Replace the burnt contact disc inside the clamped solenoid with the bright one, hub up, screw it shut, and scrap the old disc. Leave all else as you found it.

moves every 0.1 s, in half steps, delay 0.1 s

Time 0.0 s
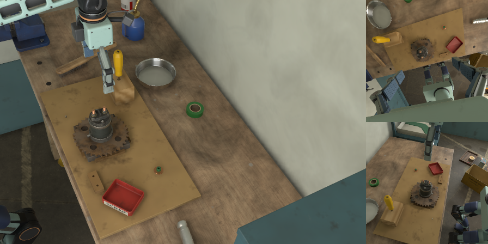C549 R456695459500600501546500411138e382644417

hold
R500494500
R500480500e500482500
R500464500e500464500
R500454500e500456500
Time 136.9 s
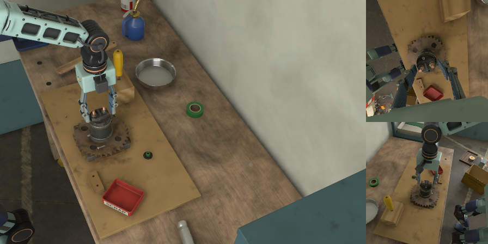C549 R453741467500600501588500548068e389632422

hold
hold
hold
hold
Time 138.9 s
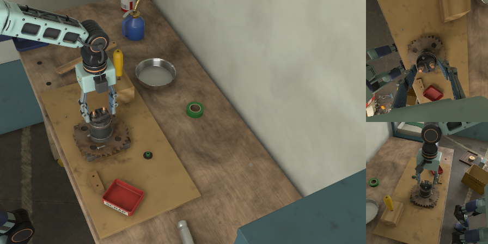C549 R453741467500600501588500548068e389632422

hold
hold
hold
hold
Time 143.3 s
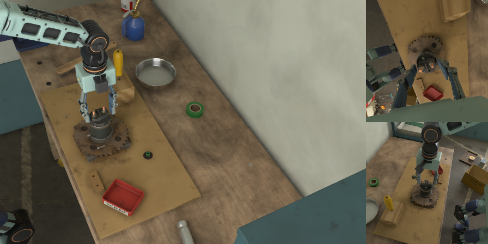C549 R453741467500600501588500548068e389632422

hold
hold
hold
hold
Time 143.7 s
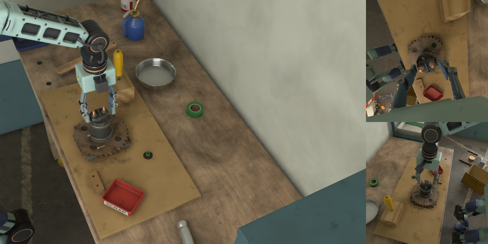C549 R453741467500600501588500548068e389632422

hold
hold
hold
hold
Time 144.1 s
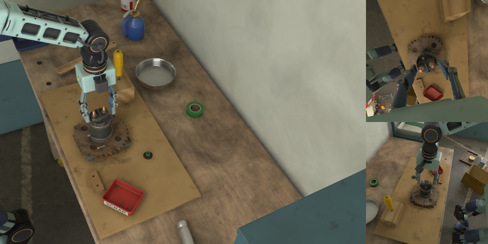C549 R453741467500600501588500548068e389632422

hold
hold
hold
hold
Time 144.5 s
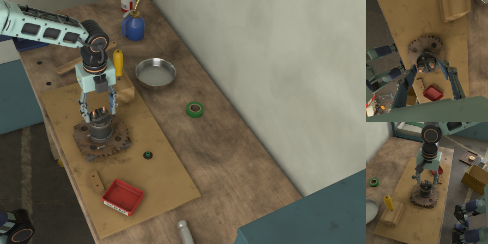C549 R453741467500600501588500548068e389632422

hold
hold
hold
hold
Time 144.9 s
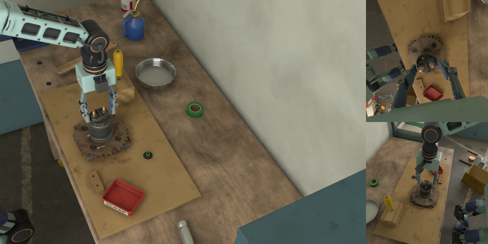C549 R453741467500600501588500548068e389632422

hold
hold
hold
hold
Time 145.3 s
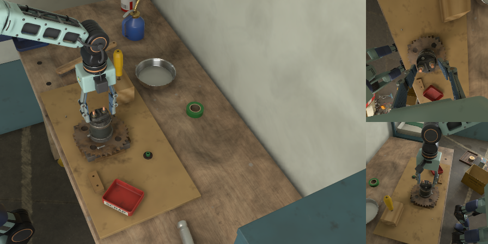C549 R453741467500600501588500548068e389632422

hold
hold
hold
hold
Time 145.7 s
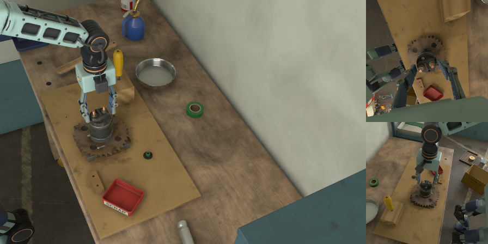C549 R453741467500600501588500548068e389632422

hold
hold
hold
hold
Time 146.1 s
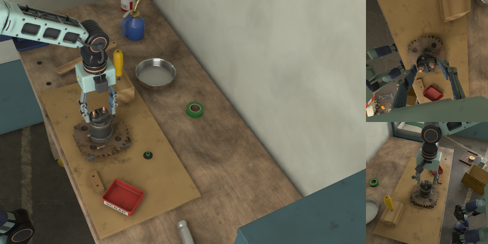C549 R453741467500600501588500548068e389632422

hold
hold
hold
R509498482
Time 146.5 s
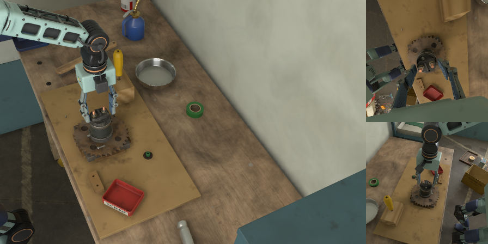C549 R453741467500600501588500548068e389632422

R518498460
R520502445500496500500
R514506443500490500500
R505510450500488500500
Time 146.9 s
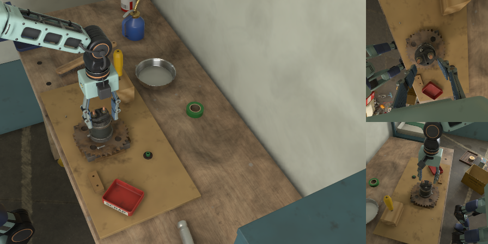C549 R456741460500600501587499549068e389632420

R496510462500486500500
R495508481
hold
hold
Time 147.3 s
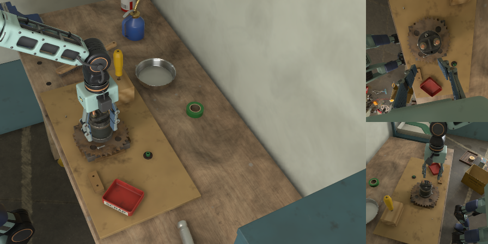C549 R456743451500600501582499557068e388631417

hold
hold
hold
hold
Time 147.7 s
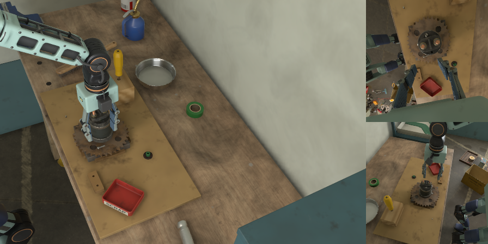C549 R456743452500600501583499556068e388631417

R499514502500500500469
R497530501
R497540501
R499542502
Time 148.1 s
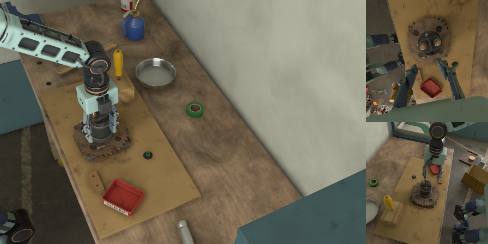C549 R456747452500600501583500556058e389631418

R499542504
R499542504
R499536504
R497528501
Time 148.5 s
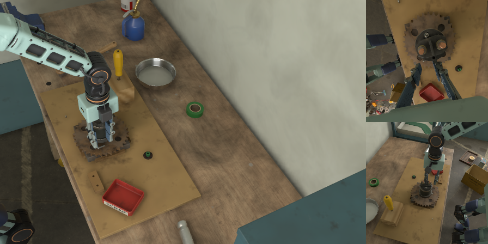C549 R456756452500600500583500556037e394633421

R497514501
R500504500
R500500500
hold
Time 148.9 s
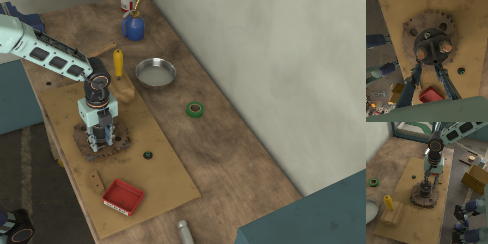C549 R456760453500600501583500556037e395634422

hold
hold
hold
hold
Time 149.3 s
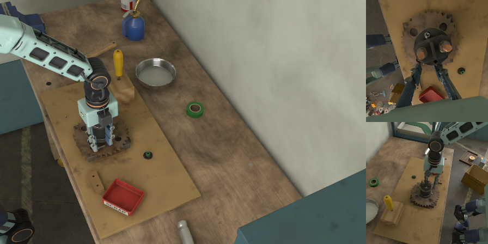C549 R456760453500600501583500556037e395634422

hold
hold
hold
hold
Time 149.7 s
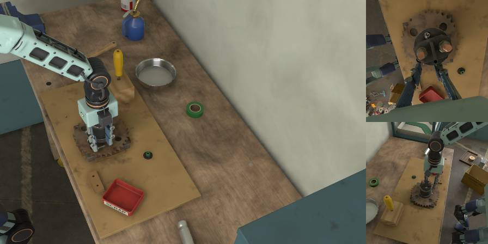C549 R456760453500600501583500556037e395634422

hold
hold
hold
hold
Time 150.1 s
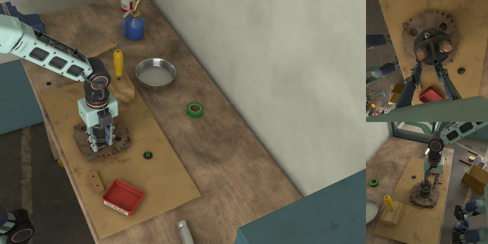C549 R456760453500600501583500556037e395634422

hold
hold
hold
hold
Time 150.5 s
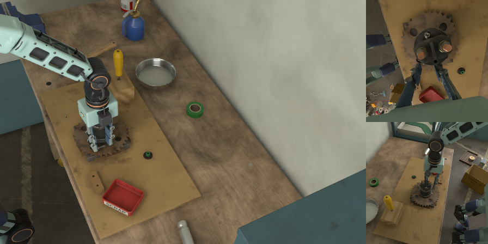C549 R456760453500600501583500556037e395634422

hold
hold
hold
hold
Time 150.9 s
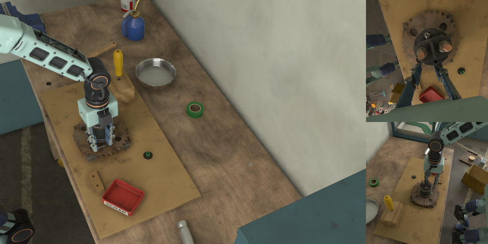C549 R456760453500600501583500556037e395634422

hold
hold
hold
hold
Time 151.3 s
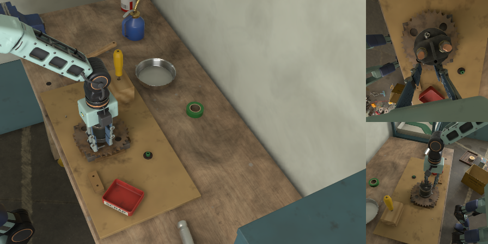C549 R456760453500600501583500556037e395634422

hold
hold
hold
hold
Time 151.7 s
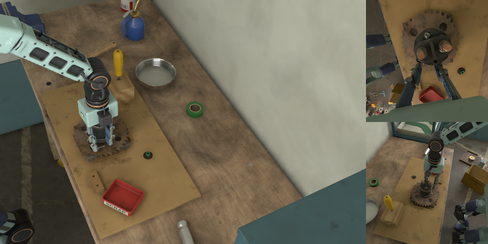C549 R456760453500600501583500556037e395634422

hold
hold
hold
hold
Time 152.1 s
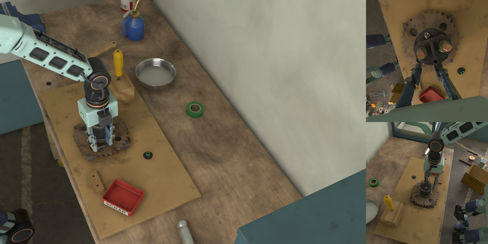C549 R456760453500600501583500556037e395634422

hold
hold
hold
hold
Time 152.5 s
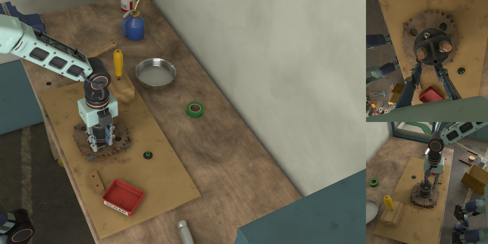C549 R456760453500600501583500556037e395634422

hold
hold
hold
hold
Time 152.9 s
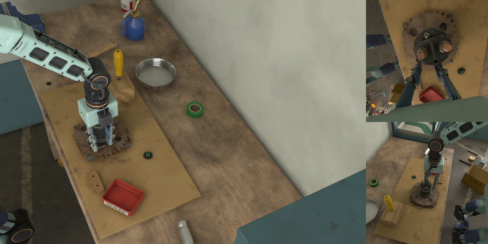C549 R456760453500600501583500556037e395634422

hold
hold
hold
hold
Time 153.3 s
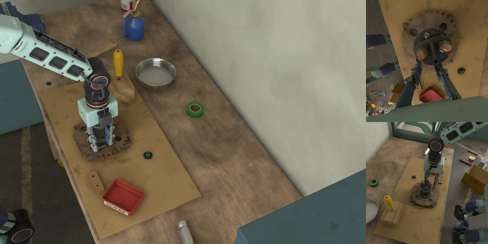C549 R456760453500600501583500556037e395634422

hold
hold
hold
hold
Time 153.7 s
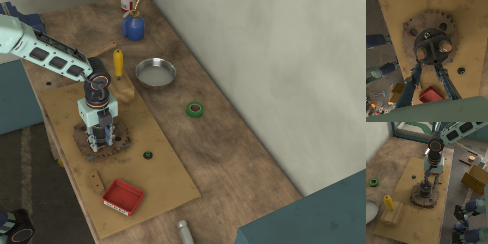C549 R456760453500600501583500556037e395634422

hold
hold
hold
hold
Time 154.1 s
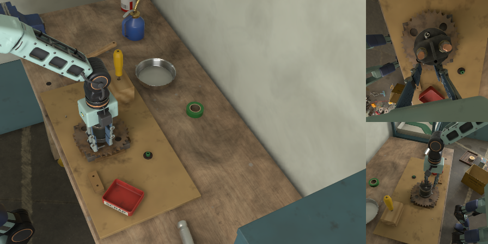C549 R456760453500600501583500556037e395634422

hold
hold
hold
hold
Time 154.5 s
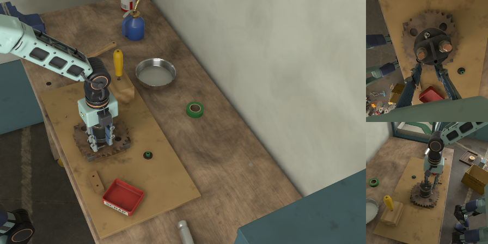C549 R456760453500600501583500556037e395634422

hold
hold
R500502500
R500506500
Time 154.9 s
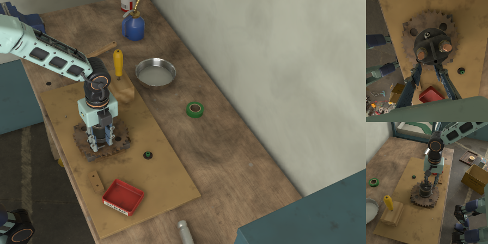C549 R456760453500600501583500556037e395634422

R500506500
R500506500
R500506500
R500506500
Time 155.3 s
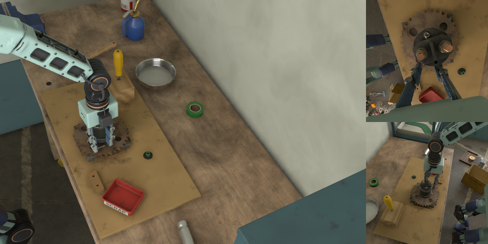C549 R456761453500600501583500556037e396634422

R500506500
R500506500
R502506501
R500504500
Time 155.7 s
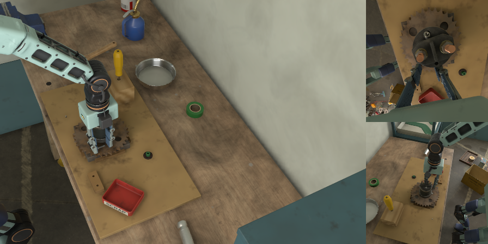C549 R456762453500600501583500556037e397635422

R500504500
R500504500
R500504500
R500500500
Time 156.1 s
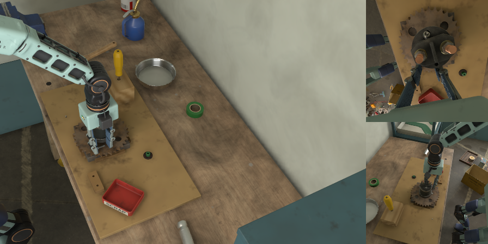C549 R456763453500600501583499556037e397635423

hold
hold
hold
hold
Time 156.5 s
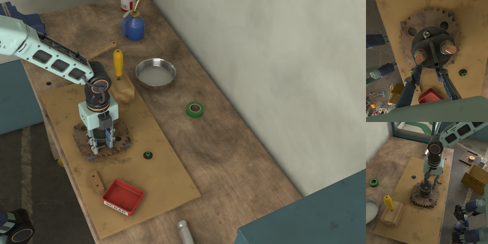C549 R456763453500600501583499556037e397635423

hold
hold
hold
hold
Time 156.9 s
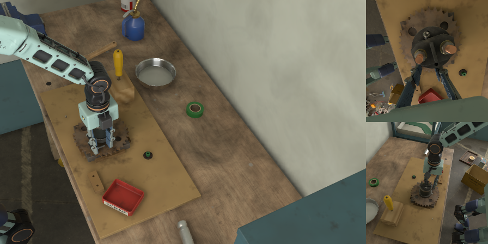C549 R456763453500600501583499556037e397635423

R500500500500500500483
hold
R500498500
hold
